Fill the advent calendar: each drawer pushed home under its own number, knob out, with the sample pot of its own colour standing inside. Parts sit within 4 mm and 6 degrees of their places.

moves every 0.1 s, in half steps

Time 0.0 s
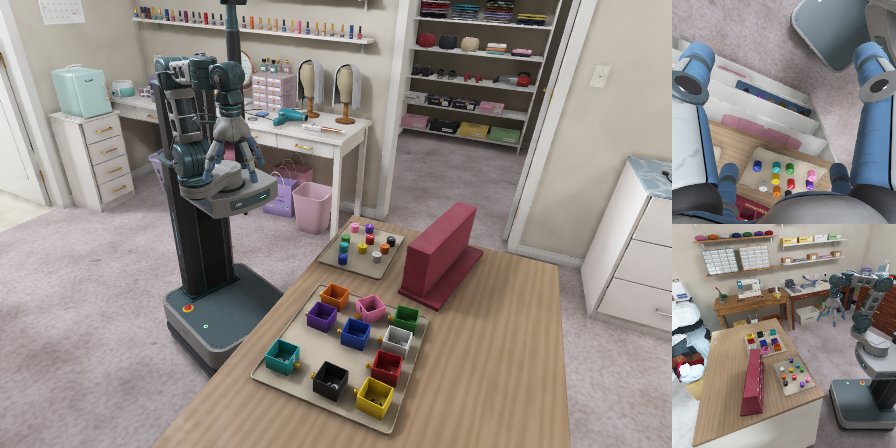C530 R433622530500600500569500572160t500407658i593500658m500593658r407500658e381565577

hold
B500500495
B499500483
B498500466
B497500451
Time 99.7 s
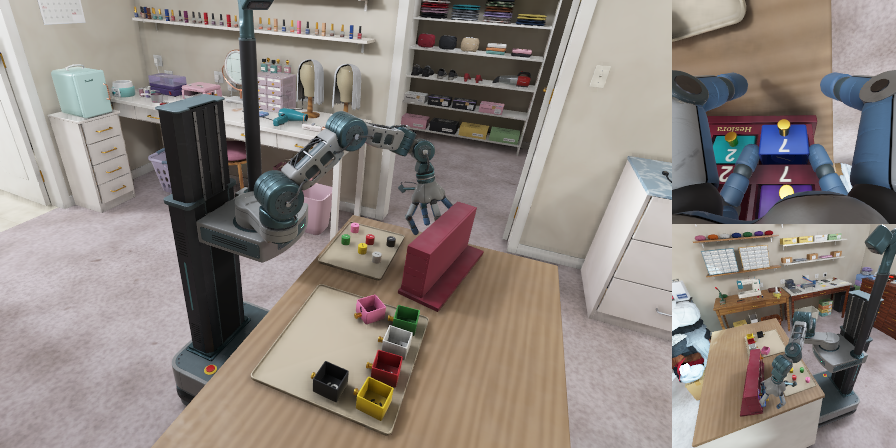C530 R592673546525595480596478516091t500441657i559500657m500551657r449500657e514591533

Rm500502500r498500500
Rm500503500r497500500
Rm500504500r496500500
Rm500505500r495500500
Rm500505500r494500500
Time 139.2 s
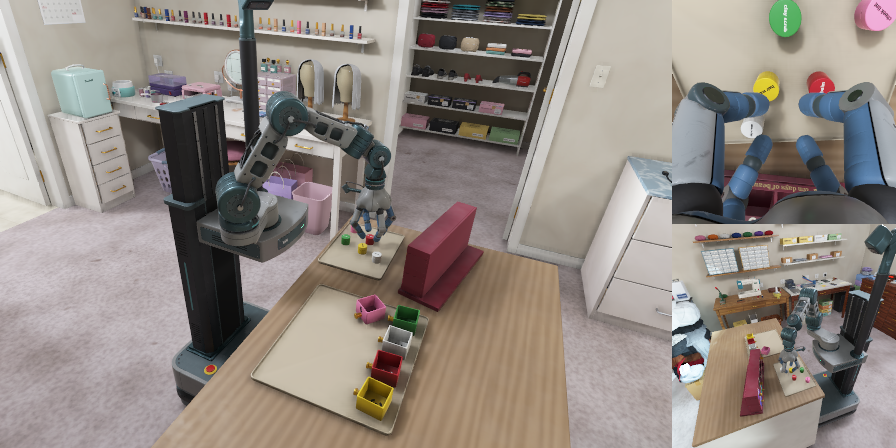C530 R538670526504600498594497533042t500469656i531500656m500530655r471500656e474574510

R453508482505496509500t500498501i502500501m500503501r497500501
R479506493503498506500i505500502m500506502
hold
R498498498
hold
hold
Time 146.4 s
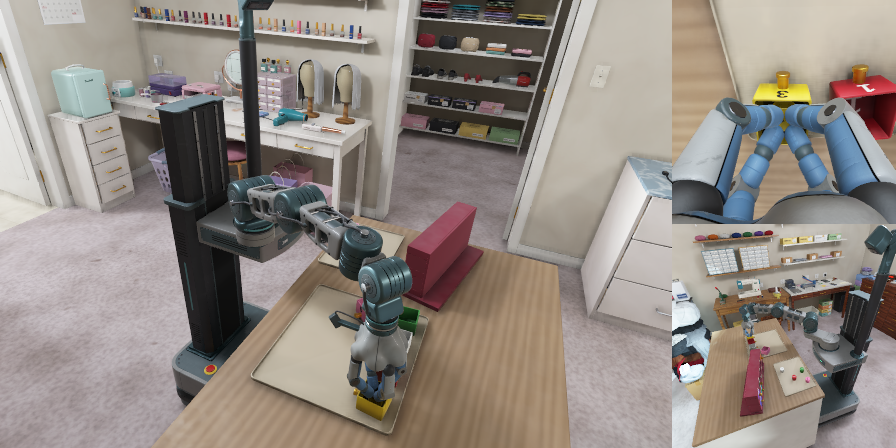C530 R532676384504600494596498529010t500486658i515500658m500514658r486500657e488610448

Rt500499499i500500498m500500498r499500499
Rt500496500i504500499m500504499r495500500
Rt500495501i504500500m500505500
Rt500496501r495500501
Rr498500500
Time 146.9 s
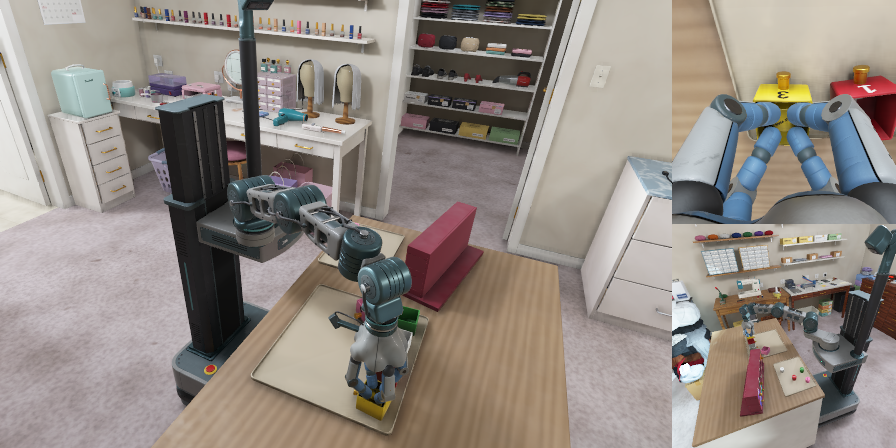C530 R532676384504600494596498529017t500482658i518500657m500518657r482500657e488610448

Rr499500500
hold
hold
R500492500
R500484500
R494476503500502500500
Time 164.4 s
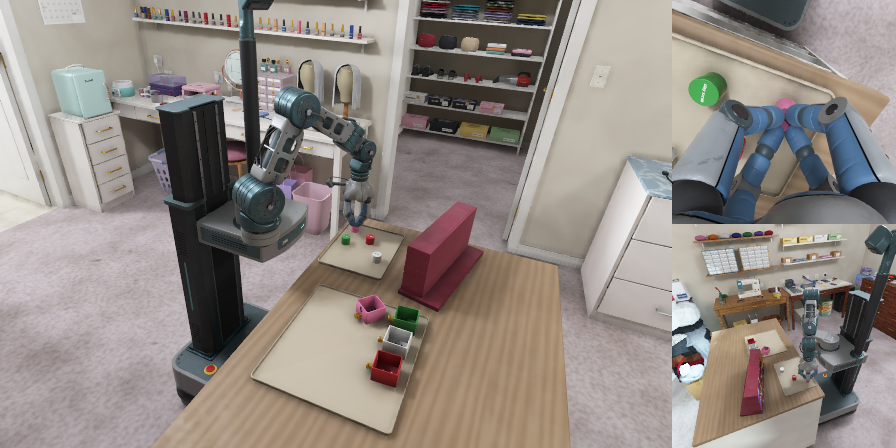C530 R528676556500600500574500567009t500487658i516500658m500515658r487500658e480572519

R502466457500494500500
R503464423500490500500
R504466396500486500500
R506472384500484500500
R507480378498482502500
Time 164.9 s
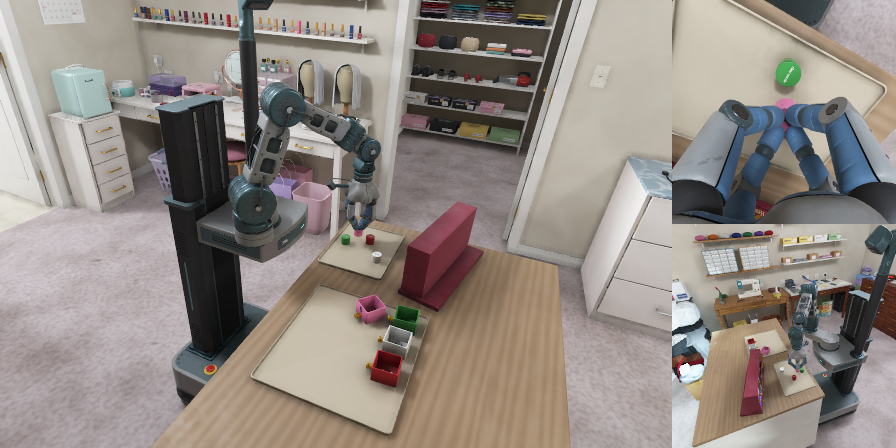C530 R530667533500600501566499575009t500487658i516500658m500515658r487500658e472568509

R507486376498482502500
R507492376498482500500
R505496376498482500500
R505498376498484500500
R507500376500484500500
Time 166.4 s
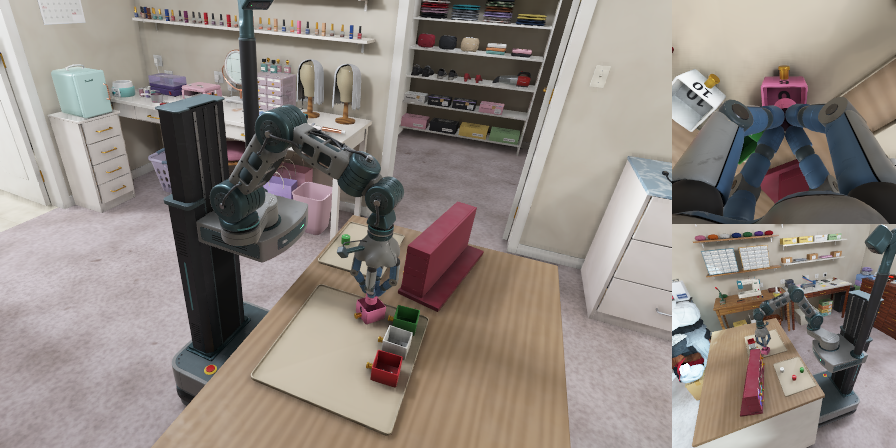C530 R534666451500600500532500595009t500487658i516500658m500515658r487500658e475575482

hold
hold
R500500502
hold
R500502502
R502512500
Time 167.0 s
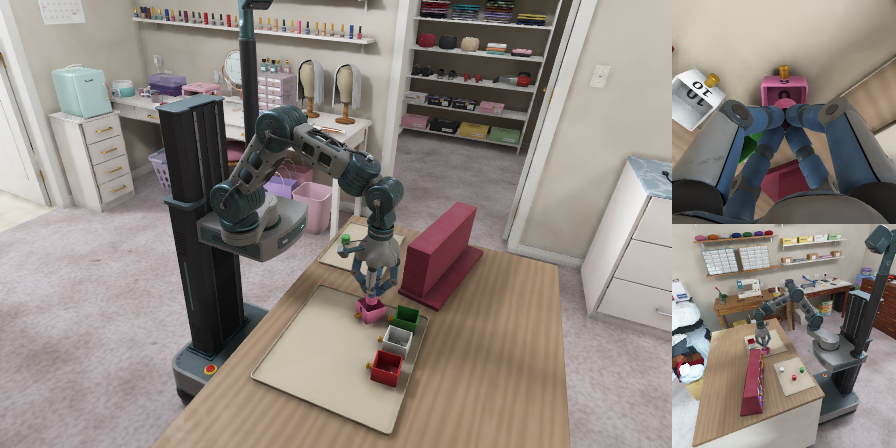C530 R534666451500600500532501595009t500487658i516500658m500515658r487500658e475575482

R504524499502500500500
R504532499
R502534500
R500532500
R500526502
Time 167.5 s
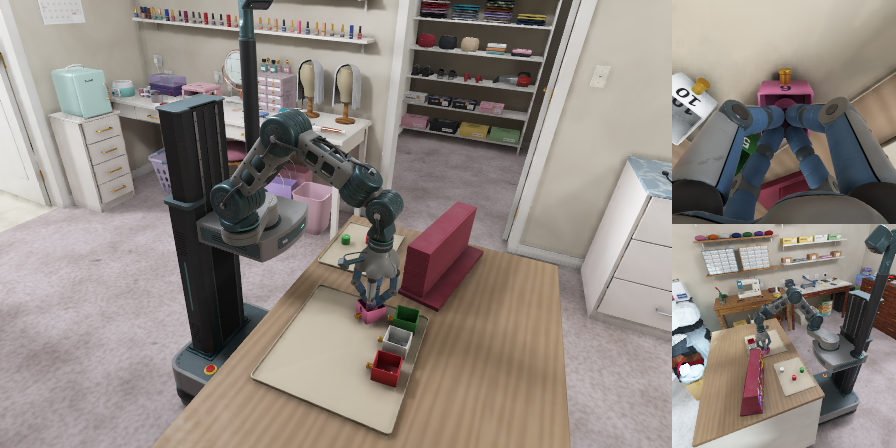C530 R535674451500600501532500595009t500487658i516500658m500515658r487500658e477577480

R500518500
R500512500
Rt500504498i494500497m500494497r505500497
Rt500498498i499500498m500499498r499500498
Rt500494499i503500499m500503499r494500499
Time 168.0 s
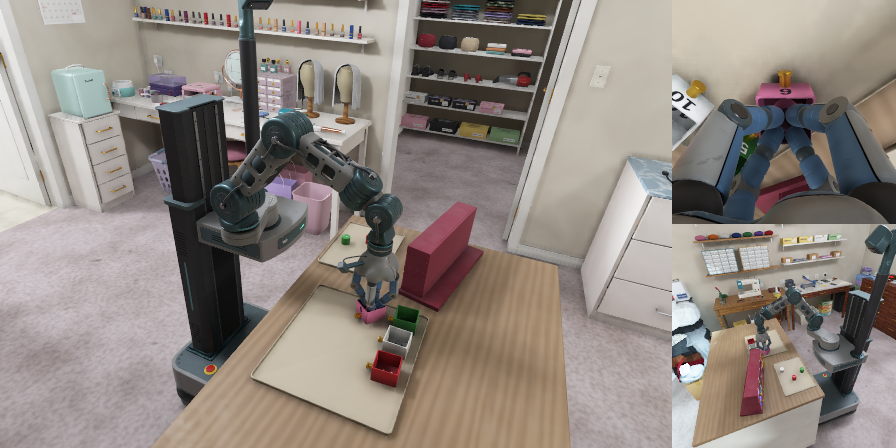C530 R535676451500600500532500595010t500487658i516500658m500516658r487500658e478578480

Rt500494500m500504500r493500500
Ri504500501
Rr497500500
Ri501500500m500503500r499500500
hold
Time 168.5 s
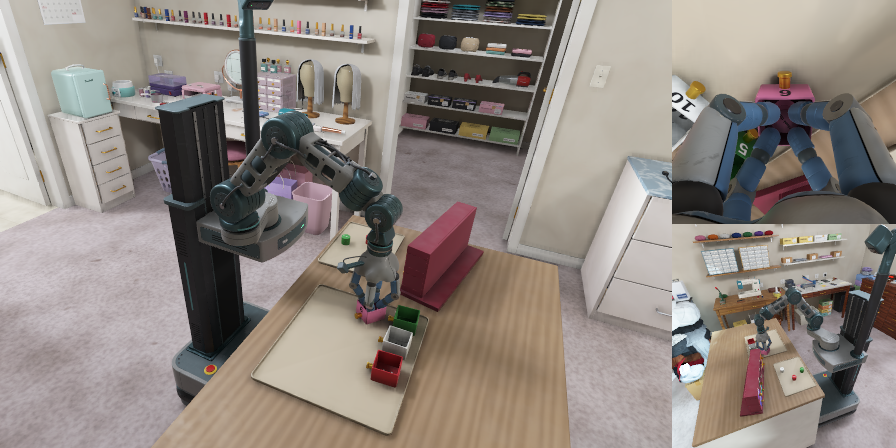C530 R535676451500600500532500595018t500481658i519500657m500519657r481500657e478578480

hold
R500492500
R498484500500498498500
R494476497m500500501
R483472490501500494500t500494499i506500500m500505500r494500500
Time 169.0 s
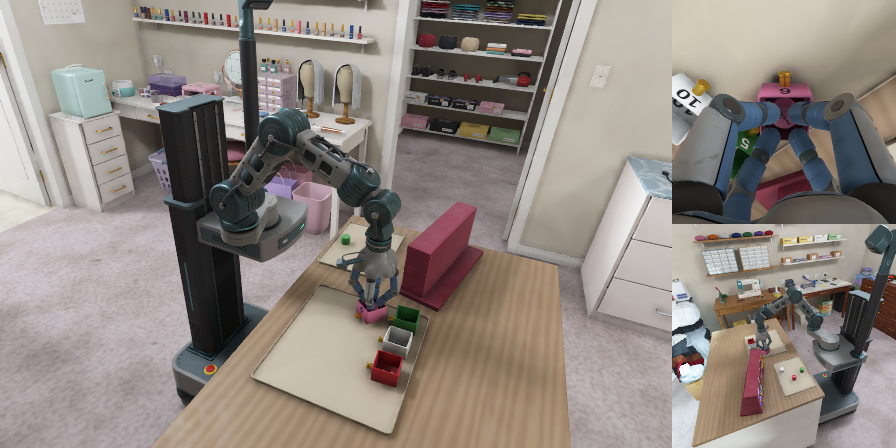C530 R534673450501600500531499595021t500481658i519500657m500521658r481500657e476577481

R457484478508500485500t500482500i518500500m500517500r482500500
R433500469511500478500t500474500i529500500m500528500r471500500
R433508469511500478500t500468500i533500500m500532500r467500500
R451508479510500483500r476500500
R474504489
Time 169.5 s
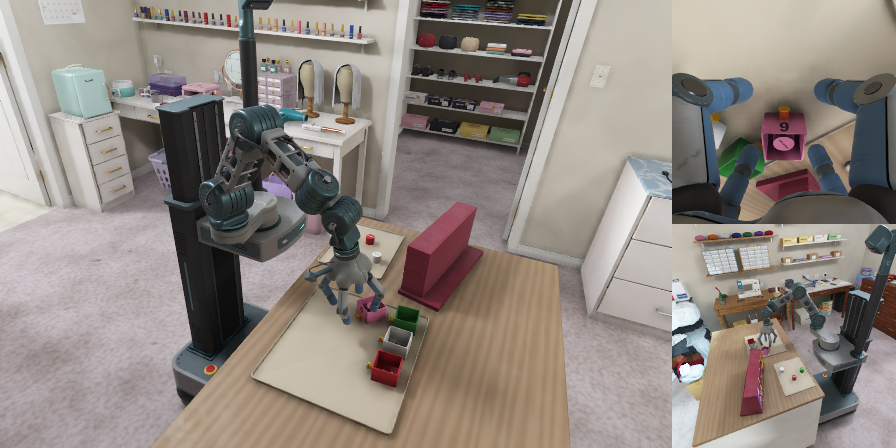C530 R521673444517598508530487594089t500445657i554500657m500554658r446500657e461574477

Ri505500500
hold
hold
hold
R502518500e501512496
R502532500500502500500
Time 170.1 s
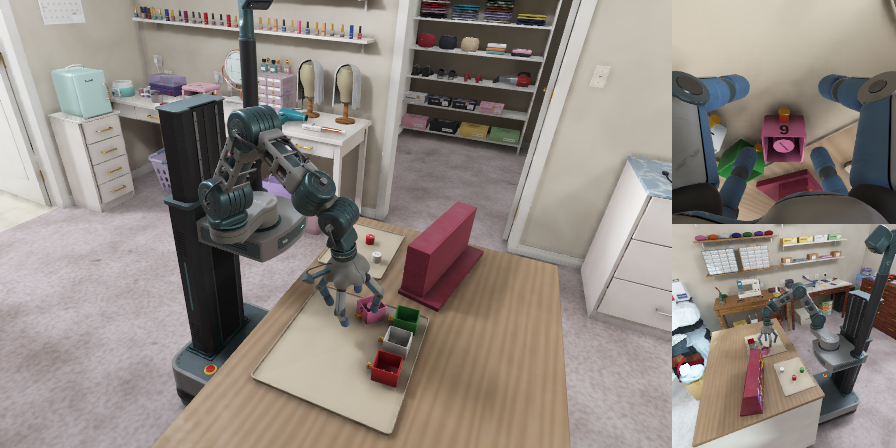C530 R521674444517598508530487594094t500443657i557500657m500557658r443500657e460575476

R502536500
R502526500
R500516500
hold
hold
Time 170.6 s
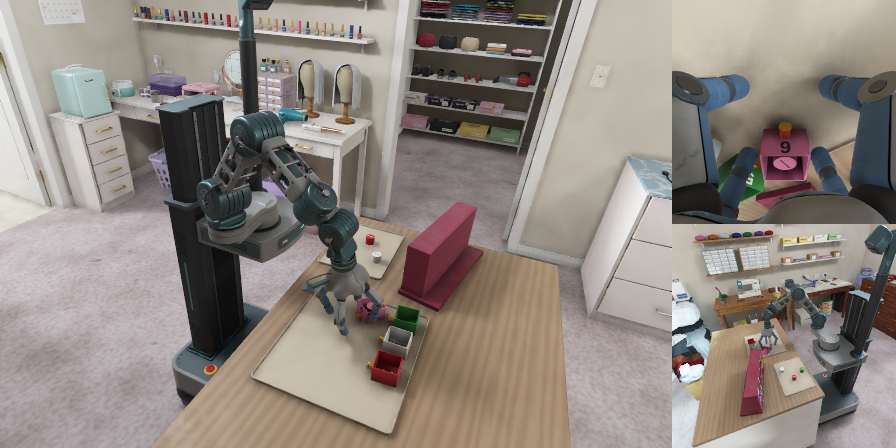C530 R521680444517598508531486594094t500443657i557500657m500557658r443500657e461577475

Rt500506500i494500500m500494500r506500500
Rt500502500i497500500m500497500r503500500
Rt500506500i491500499m500491499r509500499
Rt500505500i495500500m500495500r505500500
Ri495500500m500495500r505500500
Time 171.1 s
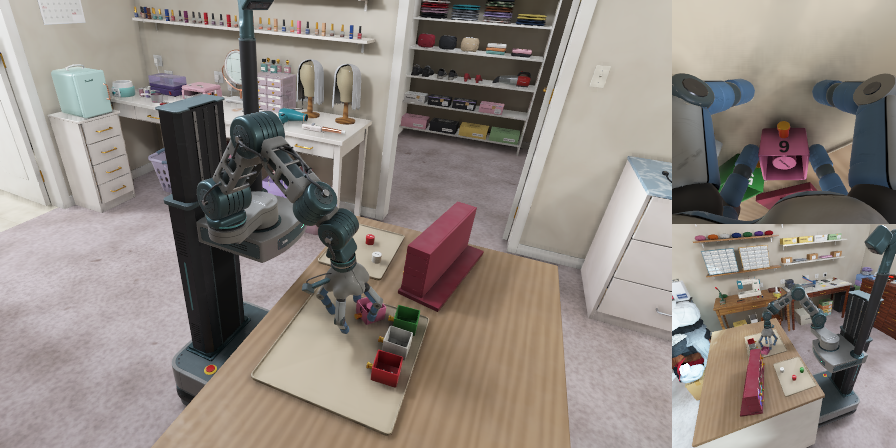C530 R521680444517598508531486594082t500450657i549500657m500551657r449500657e461577475

Rt500505500i496500500m500501500r499500500
Ri494500499m500493499r507500499
Rt500507498i487500497m500485497r515500497
Rt500510498i483500496m500479496r521500496
Rt500508498i487500497m500481496r519500496
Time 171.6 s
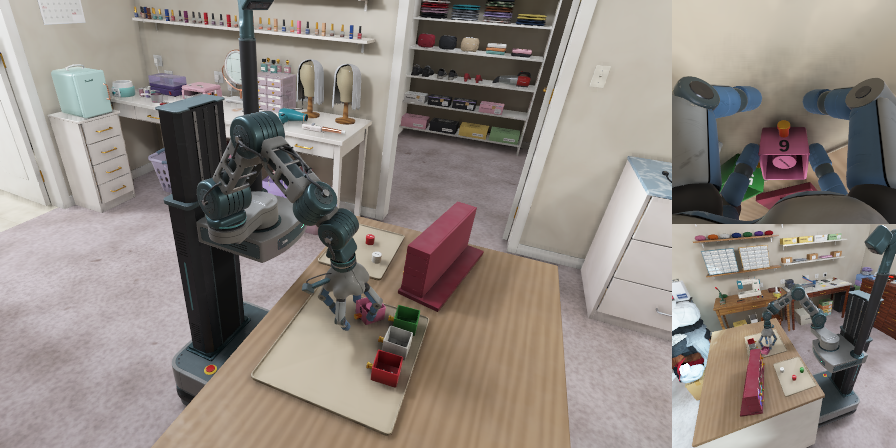C530 R521680444517598508531486594070t500460656i535500654m500549657r451500657e461577475

Rt500496501i508500502m500497500r503500500
Rm500497500
Rt500493502i513500503m500496500r504500500
Rm500494500r505500500
Rm500493500r506500500
Rr507500500
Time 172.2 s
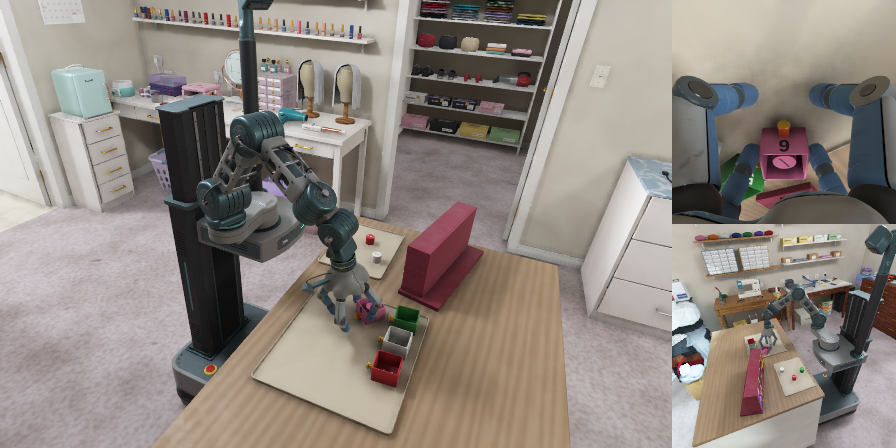C530 R521680444517598508531486594077t500454657i546500657m500550658r450500658e461577475

R502494502502500498500m500492499r508500500
R502484502503500494500m500491499
R500466500503500494500r509500499
R500448498503500495500m500490498
R500446500m500490498r510500498
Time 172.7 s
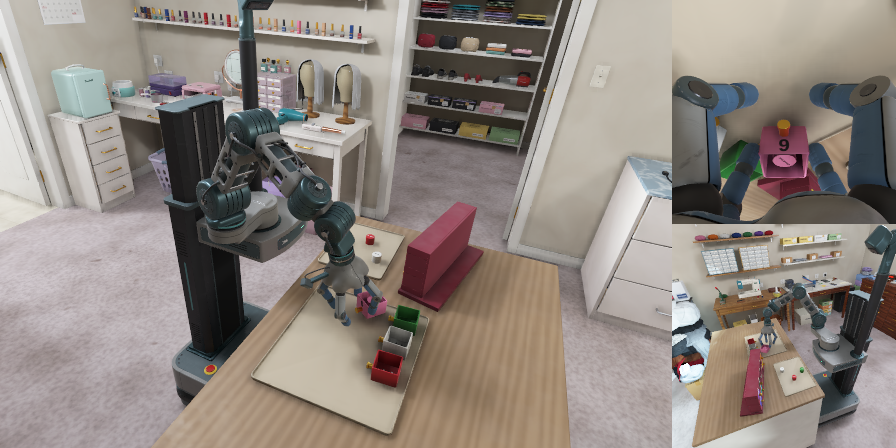C530 R521673444521597511531483594077t500454657i546500657m500550658r450500659e458575476

R502458500m500489498r511500498
R500476500
Rm500488497r512500497
R500498500
Rm500487497r513500497
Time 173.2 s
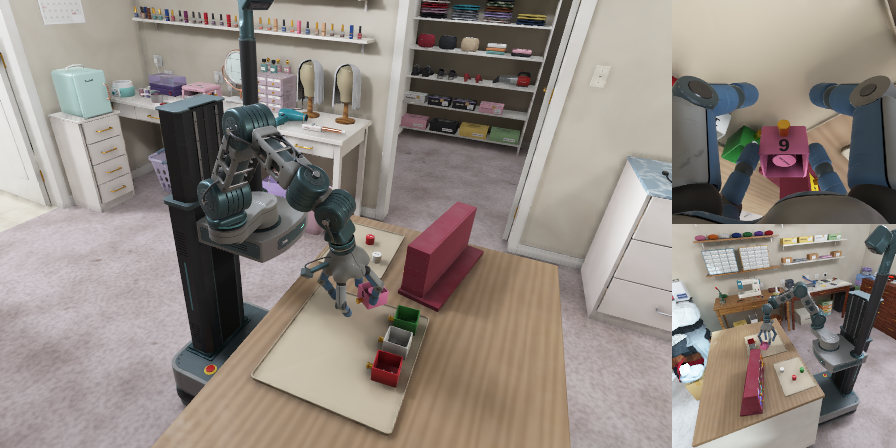C530 R521667444521597511530483594076t500454657i546500657m500549658r451500658e457574477

hold
R501500504500502498500t500498500i502500500m500488497r512500497
R504498516500506498500
R509494535500514500500
R515488567500526500500
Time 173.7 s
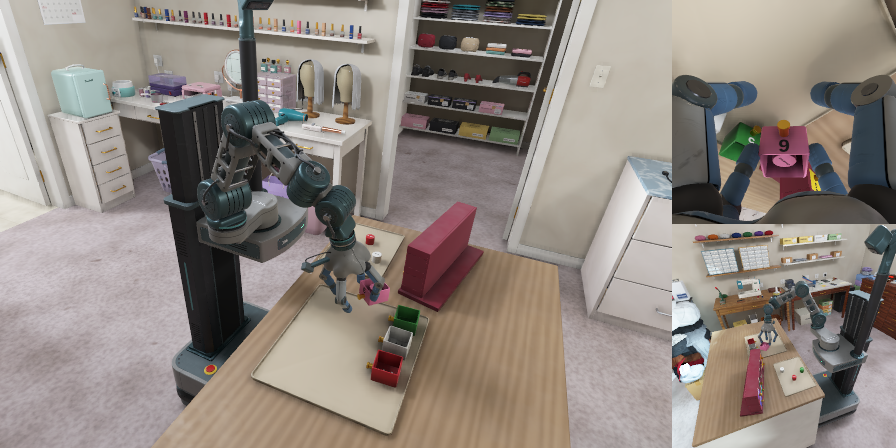C530 R523666449522597509537483591078t500452657i548500657m500549657r451500658e456573479

R523484594500536500500
R525482610500544500500r513500497
R528482613500546500500
R528482615500546500500
R528482615500546500500
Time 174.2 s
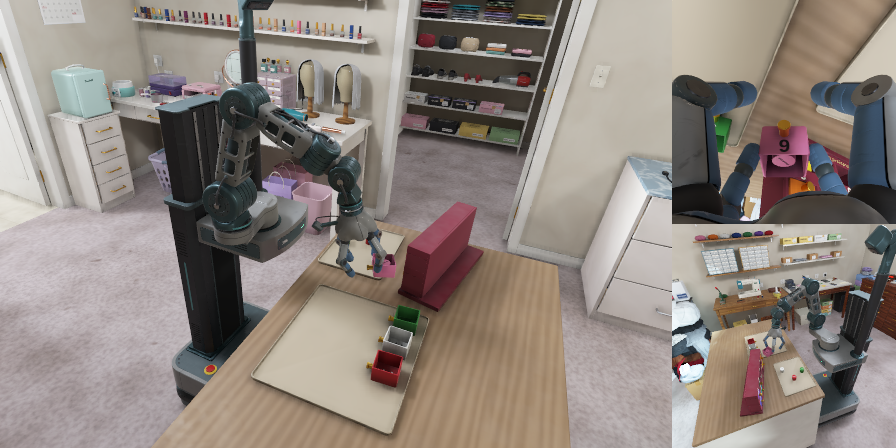C530 R529662478525597499570483569079t500452657i548500657m500549657r451500657e452566494

R532482613500546500500m500487498
R537482608502546500500
R548480600502546500500
R559478591500546500500m500486497e558508524
R571478577500544500500
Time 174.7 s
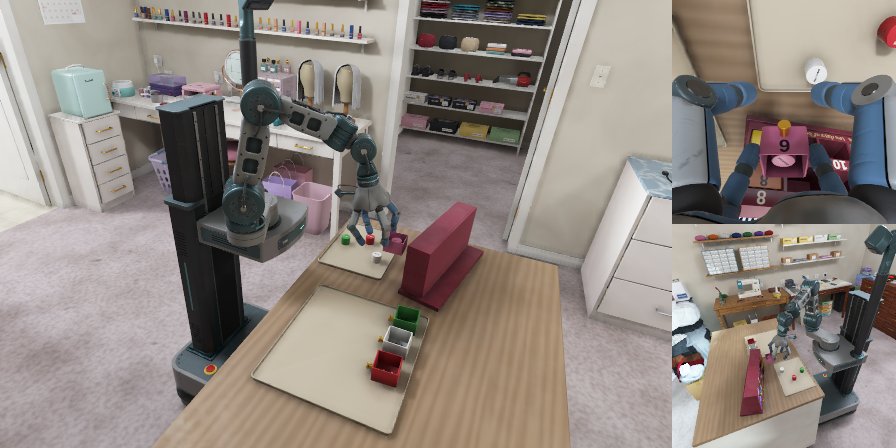C530 R541657504522597489592483534079t500452657i548500657m500550657r451500657e459566501

R574480564500542500500
R565484544500532498500m500485497r513500497
R544490524500520498500
R519494509500510498500
hold
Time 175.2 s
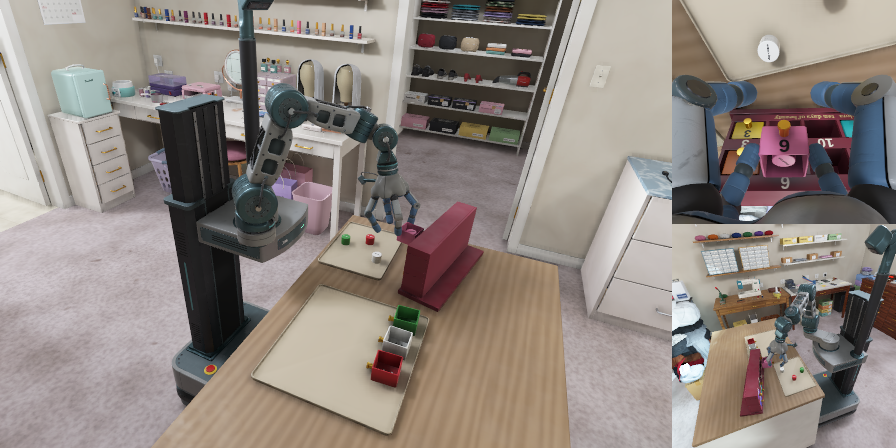C530 R553654512520597484598482514078t500452657i548500657m500549657r451500657e474568507

Rr514500498
Rm500484498
hold
hold
hold
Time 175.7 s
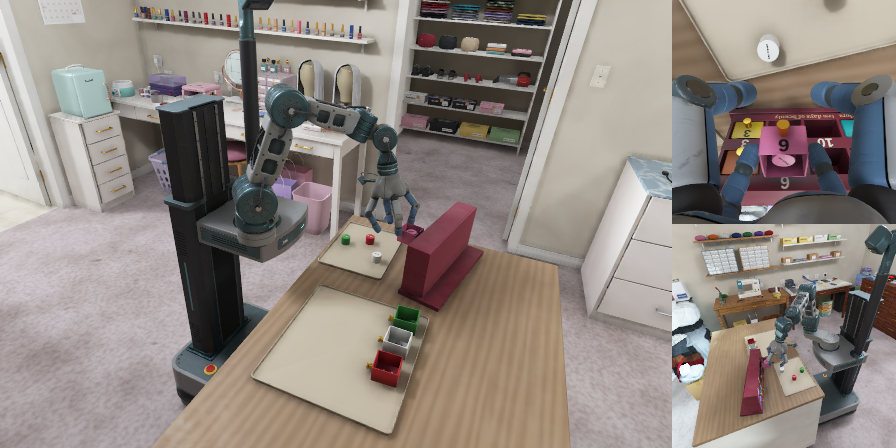C530 R553654512520597484597482514078t500452657i548500657m500549658r450500658e474568507

R502502498m500485497
R503508495497498496500r515500497
R505514493495498495500
R505516493493498493500m500485496r516500497
R507514495
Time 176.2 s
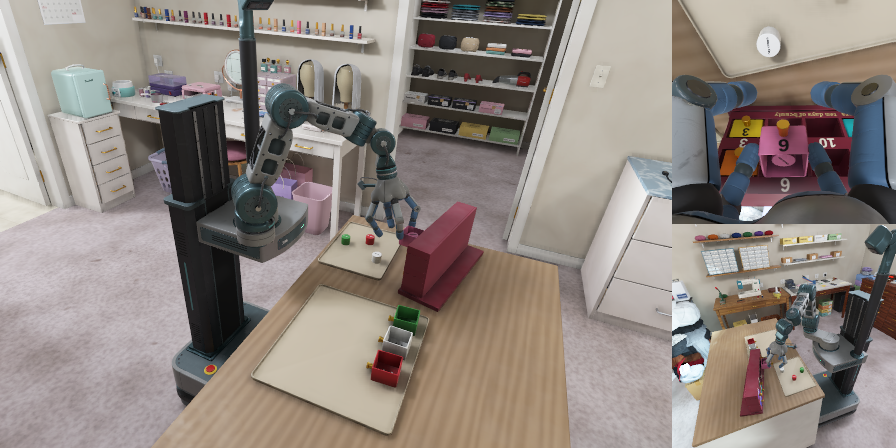C530 R554656511524595481596479516077t500452657i548500657m500548658r450500658e475568507

R507510495
R509508495
R507504495
R509498493502500502500
R511494490505500505500r517500496
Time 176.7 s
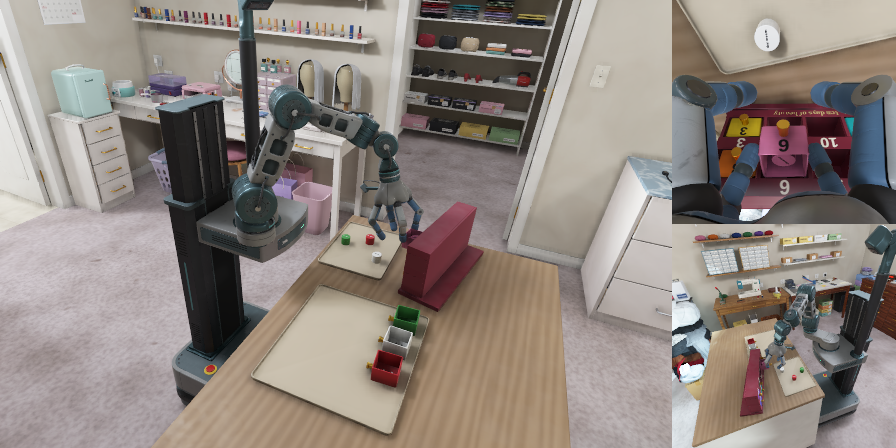C530 R557657509523596482597480516077t500452657i548500657m500548658r450500658e477569507

R513494490505500507500
R516492488505500507500
R520494485
R522498483
R516500488m500484496r517500496
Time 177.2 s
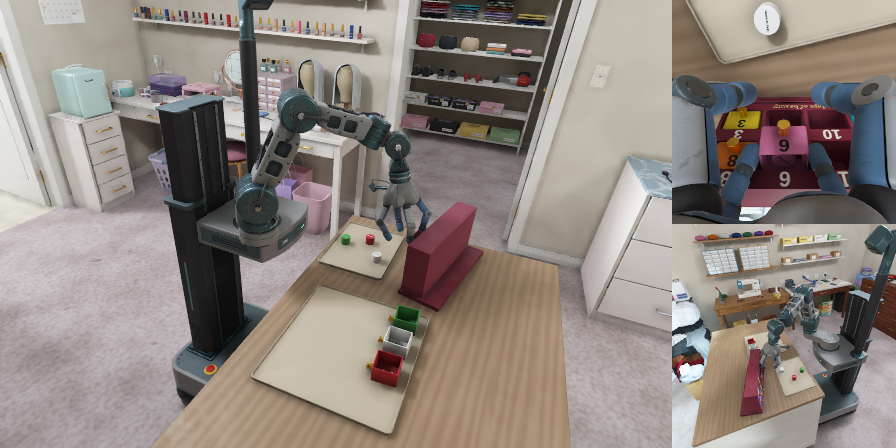C530 R561656506519597485597483515078t500452657i548500657m500549658r451500657e482570506

R511500492
hold
hold
hold
Rt500494500i507500500m500490497r511500498
Rt500489500i512500500m500497498r505500499
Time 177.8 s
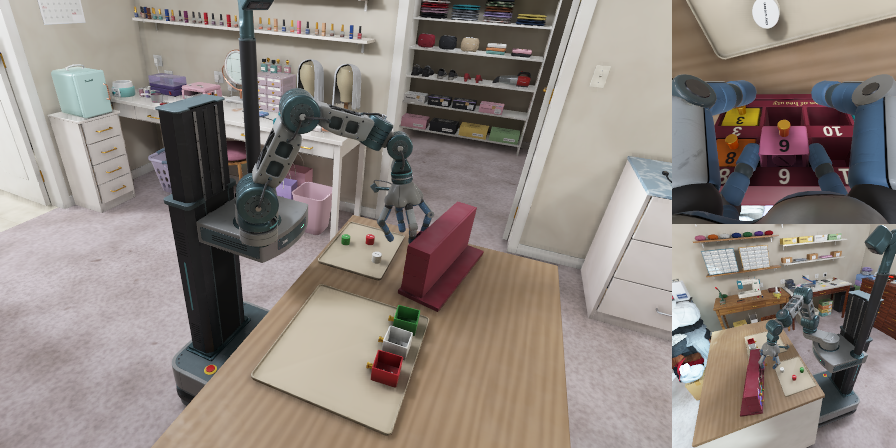C530 R562656505519597485597483515079t500451657i549500657m500549657r451500657e483571506

Rm500498499r502500499
Rm500499499r500500499
Rm500501500r499500499
Rt500499500m500502500r498500500
Rm500503500r497500500
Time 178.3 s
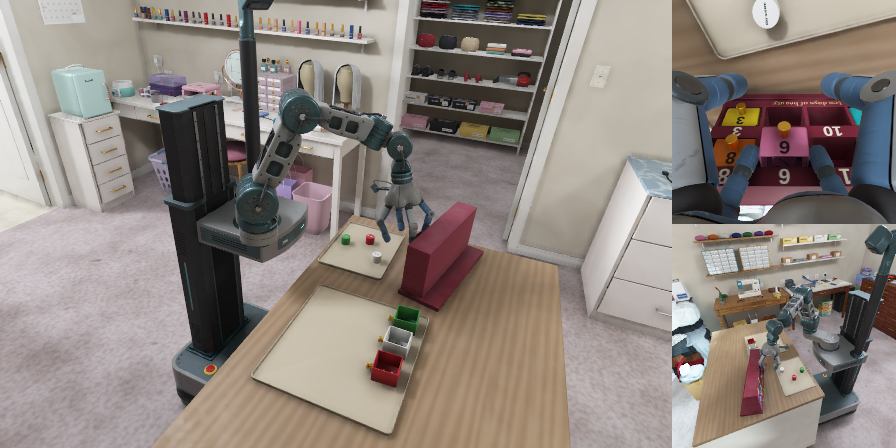C530 R562656505519597485597483515093t500441657i559500657m500553657r448500657e483571506

Rm500504500r495500500
Rm500505500r494500500
Rm500505501r494500501
Rm500504501
hold
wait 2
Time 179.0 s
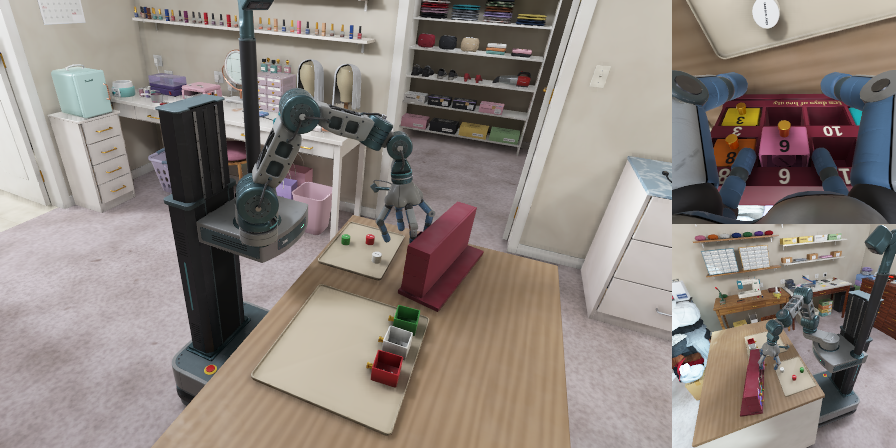C530 R562656505519597485597483515099t500441657i559500657m500559658r441500658e483571506

R491500507
R480500517
R476506530498498498500
R477512541497494494500
R489522552495488491500
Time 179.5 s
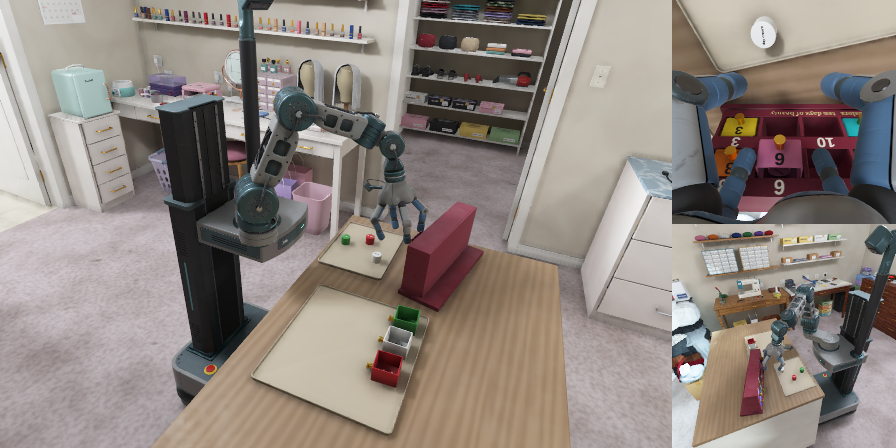C530 R558658511521596484597482517099t500441657i559500657m500559658r441500658e479570508

R501526552494486489500
R513524535495488491500
R518516512497494494500
R523510493
R530508482
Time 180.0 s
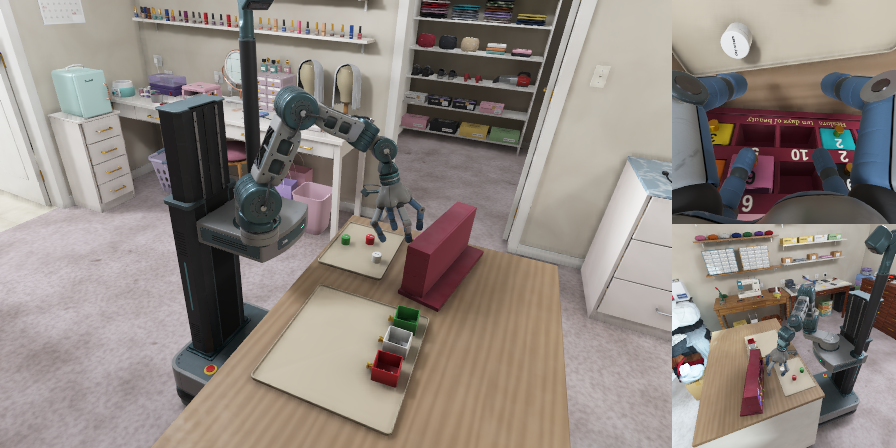C530 R561663517529594482594476526099t500441657i560500657m500559658r441500658e481570511

R526508480
R516506486
R507502495
hold
Rr498500500
Rr497500500
hold
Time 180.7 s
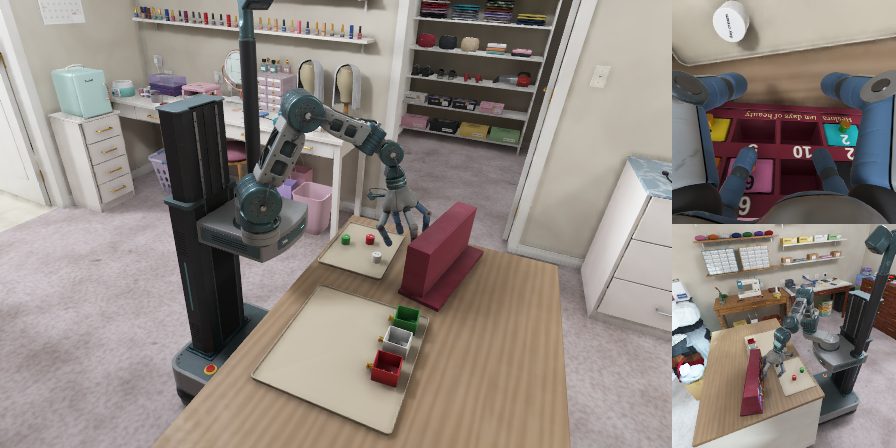C530 R565664515529594482594476525099t500441657i560500657m500559658r443500658e484572510

R494500501500498502500t500512500i488500500m500488500r512500500
R479500507503498504500
R458504506508498511500t500512500i488500500m500488500r512500500
R443514498513498522500t500512500i488500500m500488500r513500500e479504483
R438522488518498530500t500512500i488500500m500488500r513500500e487506476
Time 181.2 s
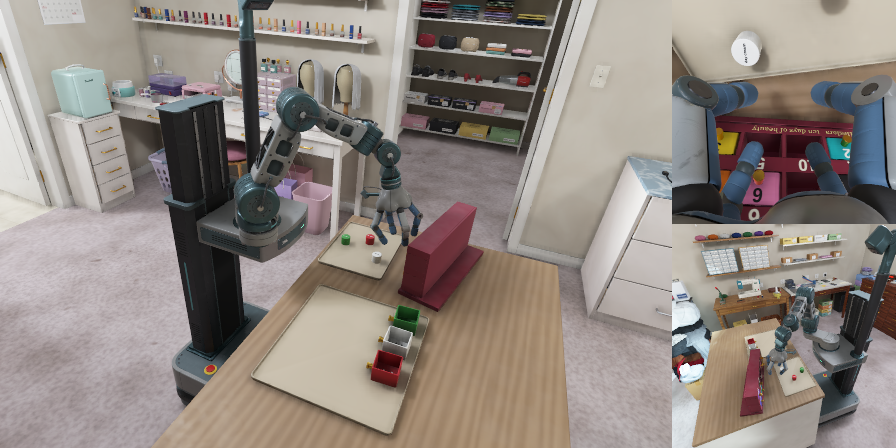C530 R557665515521597487595483525072t500455658i547500657m500546658r455500658e481571509

R433526483519498532500t500511500i488500500m500488500r506500500
R443522486516498528500t500505500i495500500m500494500r506500500
R460516489513500520500t500503500i495500500m500496500
R477508493508500511500t500503499i496500499m500495498r508500498
Rt500501500i498500500m500498500r501500500
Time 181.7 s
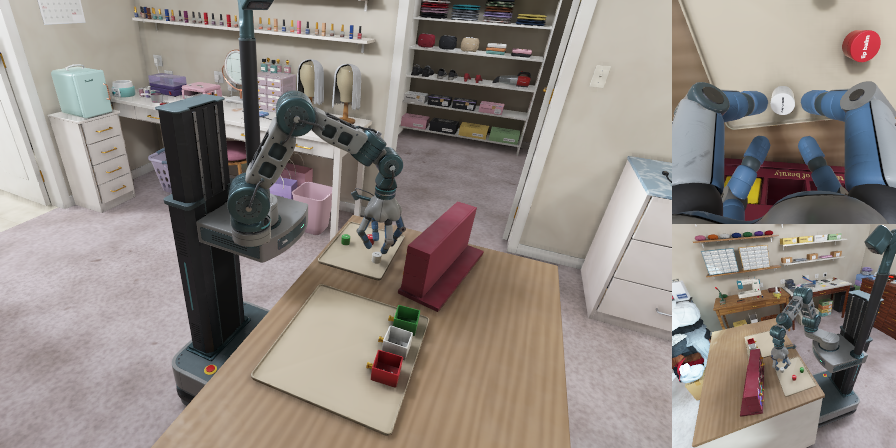C530 R544670512501600499597499525050t500466657i535500657m500535657r466500658e480572504

hold
Rm500501501
hold
R500504500t500505500i495500500m500495500r505500500
R498518502502500502500i490500500
R498532502502502502500t500505500m500494500r506500500
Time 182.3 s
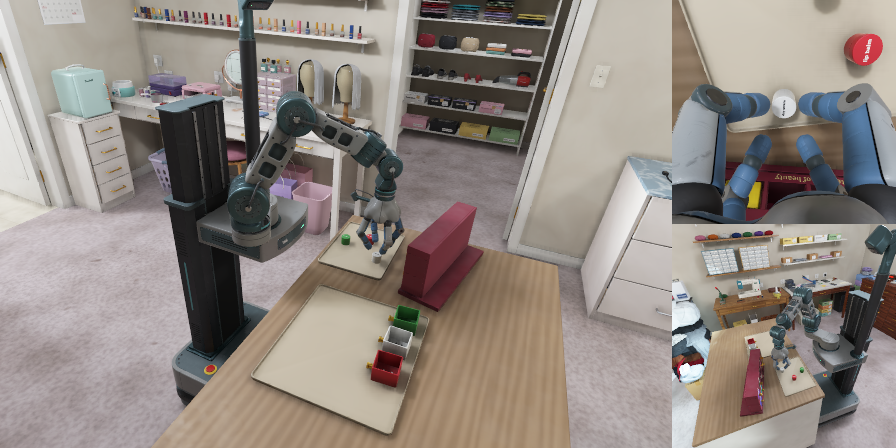C530 R544672513500600500597500525043t500469658i531500657m500531658r469500658e481572504

R498536500t500505500i495500500m500495500r506500500
R498528500t500503500i499500500m500497500r502500500
R498516500t500504499i495500498m500494498r506500498
Rt500501500i499500500m500499500r501500500
Rt500503499i495500499m500495498r506500498
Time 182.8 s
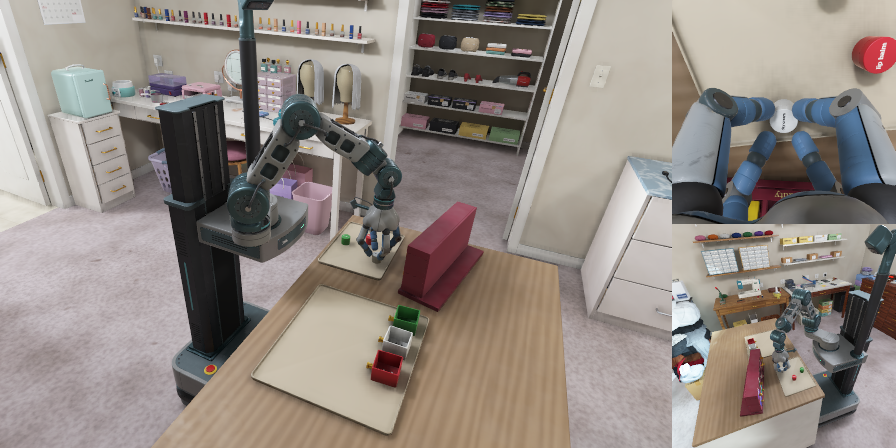C530 R544678513500600500597500525031t500475657i524500657m500525657r475500657e484574504

Rt500504501i498500501m500497501r503500501
Ri497500501m500496501r504500501
Rt500504500i497500501m500497501r503500501
Rt500506499i496500500m500496500r505500500
Rt500506500i495500500m500495500r506500500
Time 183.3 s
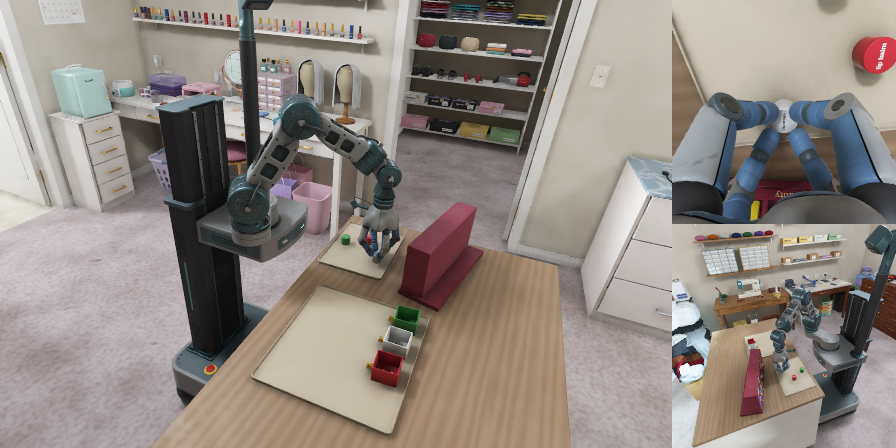C530 R543678513500600500597500524020t500481657i520500658m500520658r480500658e483574504

Rt500501500i499500500m500495500r501500500
Rt500501500i497500499m500498499r503500499
Rt500503497i493500496m500494496r507500496
Rt500505497i492500496m500493496r509500496
Rt500505498i492500497m500493497r509500496
Rt500502500i496500499m500497499r504500498
